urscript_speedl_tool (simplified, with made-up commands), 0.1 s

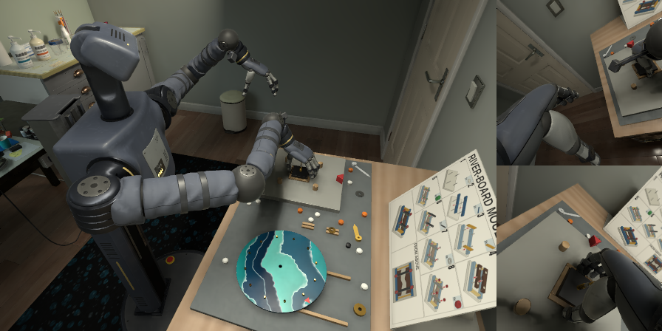R 162 692 795, 0 100 0, 96 0 -28, 70, tips 15 4 125, 21 89 126, 4 89 125, -13 89 121, -28 91 108. L 20 486 1019, 0 100 0, -100 0 3, 96, tips 15 12 123, 21 -106 124, 4 -106 125, -13 -107 122, -28 -104 102. Base. Camera 742, -3 64 77, 100 5 0

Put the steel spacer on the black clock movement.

right: speedl(in_tool([-0.001, -0.001, -0.011, 0.00, 0.00, 0.00]), a=5)
right: rq_move(71)
right: set_thumb([0.000, 0.000, 0.000])
right: set_index([0.000, 0.000, 0.000])
right: set_middle([0.000, 0.000, 0.000])
right: set_ring([0.000, 0.000, 0.000])
right: set_little([0.000, 0.000, 0.000])
left: speedl(in_tool([0.000, 0.000, 0.000, 0.00, 0.00, 0.00]), a=5)
left: rq_move(0)
left: set_thumb([0.000, 0.000, 0.000])
left: set_index([0.000, 0.000, 0.000])
left: set_middle([0.000, 0.000, 0.000])
left: set_ring([0.000, 0.000, 0.000])
left: set_little([0.000, 0.000, 0.000])
set_base([0.000, 0.000, 0.00])
